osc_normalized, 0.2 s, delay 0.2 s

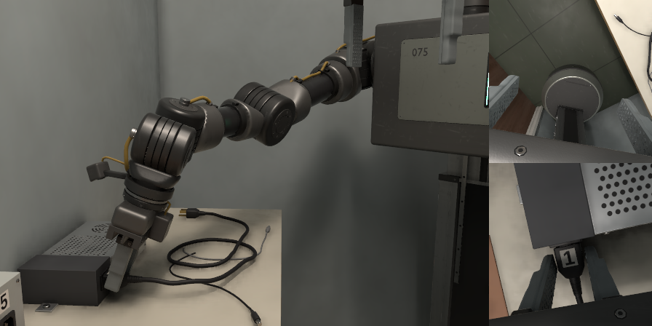R 768 -160 36, 25 -25 -93, -71 -71 0, 33. L 552 145 344, 0 0 -100, 0 -100 0, 110. Camera 1051 458 318, -64 -75 -17, -76 65 -1

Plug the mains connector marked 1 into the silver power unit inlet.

[0.001, -0.005, 0.000, 0.000, 0.000, -0.001, 0.13, 0.003, -0.004, 0.000, 0.000, 0.000, -0.001, -1.00]
